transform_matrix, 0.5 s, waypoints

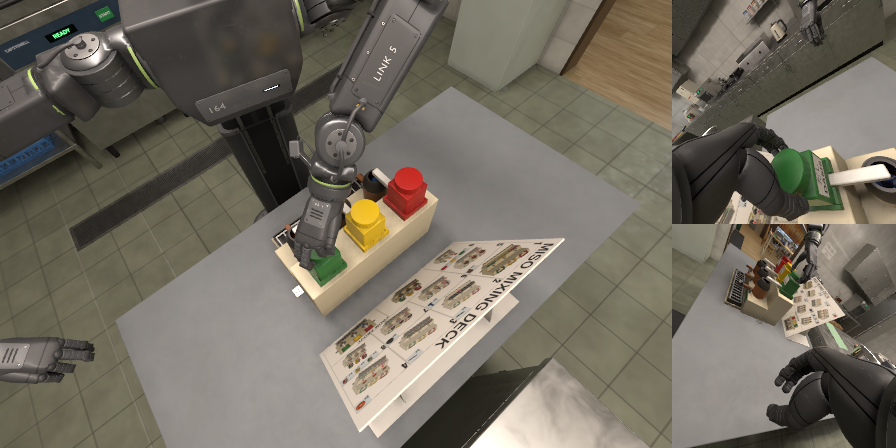R 447 -450 201, 0 0 -100, 34 94 0, 22, tips 13 22 104, 20 57 105, 6 56 105, -9 34 55, -18 33 50. L 458 9 243, 0 1 -100, -64 77 1, 56, tips 12 -5 104, 20 -73 105, 5 -73 105, -8 -33 54, -18 -33 49. Base. Camera 705 -6 750, -47 10 -88, 39 91 -10
right matrix: -0.939 0.344 0.000 0.447 0.344 0.939 0.005 -0.450 0.002 0.004 -1.000 0.201; gripper: 0.022; thumb: 0.013 0.022 0.104; index: 0.020 0.057 0.105; middle: 0.006 0.056 0.105; ring: -0.009 0.034 0.055; little: -0.018 0.033 0.050
left matrix: -0.766 -0.643 -0.003 0.458 -0.643 0.766 0.006 0.009 -0.002 0.006 -1.000 0.243; gripper: 0.056; thumb: 0.012 -0.005 0.104; index: 0.020 -0.073 0.105; middle: 0.005 -0.073 0.105; ring: -0.008 -0.033 0.054; little: -0.018 -0.033 0.049
base: 0.000 0.000 0.000

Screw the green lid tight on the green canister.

right matrix: -0.939 0.344 -0.001 0.448 0.344 0.939 0.003 -0.449 0.002 0.002 -1.000 0.202; little: -0.018 0.033 0.049
left matrix: 0.059 -0.998 0.003 0.460 -0.998 -0.059 0.003 0.010 -0.003 -0.003 -1.000 0.244; gripper: 0.055; ring: -0.008 -0.033 0.055; little: -0.018 -0.033 0.050
